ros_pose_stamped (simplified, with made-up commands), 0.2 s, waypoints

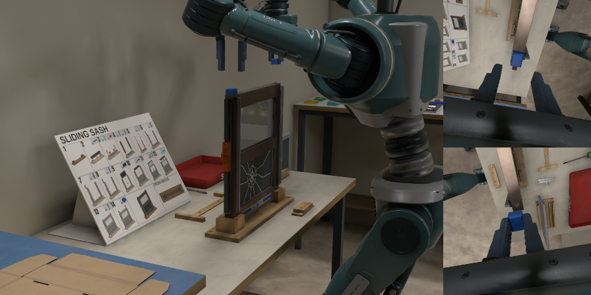R 369 -159 440, 0 -2 -100, 100 2 0, 19. L 365 137 436, 0 0 -100, -100 1 0, 44. Base. Camera -308 1478 558, 45 -87 -21, -89 -46 0
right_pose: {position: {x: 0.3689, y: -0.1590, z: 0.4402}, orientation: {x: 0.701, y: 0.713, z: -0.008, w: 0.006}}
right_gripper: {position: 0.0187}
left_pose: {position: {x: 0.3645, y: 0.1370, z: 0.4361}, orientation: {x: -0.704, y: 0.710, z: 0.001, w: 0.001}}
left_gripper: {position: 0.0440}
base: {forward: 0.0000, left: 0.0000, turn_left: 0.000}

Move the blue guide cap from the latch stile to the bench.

right_pose: {position: {x: 0.3688, y: -0.1286, z: 0.4372}, orientation: {x: 0.701, y: 0.713, z: -0.008, w: 0.006}}
right_gripper: {position: 0.0003}
left_pose: {position: {x: 0.3650, y: 0.1361, z: 0.4131}, orientation: {x: -0.707, y: 0.707, z: 0.001, w: 0.001}}
left_gripper: {position: 0.0360}
